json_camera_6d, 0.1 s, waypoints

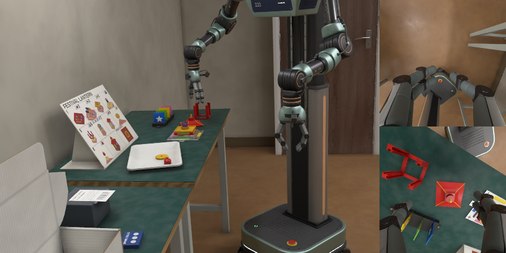R 30 -146 2252, 7 96 26, 32 23 -92, 118, tips 0 -68 145, 12 67 147, -12 67 147. L 356 69 1520, 7 96 26, -98 2 19, 26, tips 0 22 146, 12 -20 146, -12 -20 146. Base. Camera 583, -7 -96 -26
{"right": {"position": [0.030, -0.146, 2.252], "rotation": [0.946, -0.147, 0.290, 0.318, 0.228, -0.920], "gripper": 0.118, "thumb": [0.000, -0.068, 0.145], "index": [0.012, 0.067, 0.147], "middle": [-0.012, 0.067, 0.147]}, "left": {"position": [0.356, 0.069, 1.520], "rotation": [-0.177, 0.265, -0.948, -0.982, 0.020, 0.189], "gripper": 0.026, "thumb": [0.000, 0.022, 0.146], "index": [0.012, -0.020, 0.146], "middle": [-0.012, -0.020, 0.146]}, "base": [0.000, 0.000, 0.000]}

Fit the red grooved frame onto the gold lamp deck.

{"right": {"position": [0.037, -0.153, 2.284], "rotation": [0.921, -0.167, 0.352, 0.383, 0.217, -0.898], "gripper": 0.118, "thumb": [0.000, -0.068, 0.145], "index": [0.012, 0.067, 0.146], "middle": [-0.012, 0.066, 0.147]}, "left": {"position": [0.356, 0.069, 1.520], "rotation": [-0.177, 0.274, -0.945, -0.981, 0.025, 0.191], "gripper": 0.026, "thumb": [0.000, 0.022, 0.146], "index": [0.012, -0.021, 0.147], "middle": [-0.012, -0.021, 0.147]}, "base": [0.001, 0.000, 0.000]}
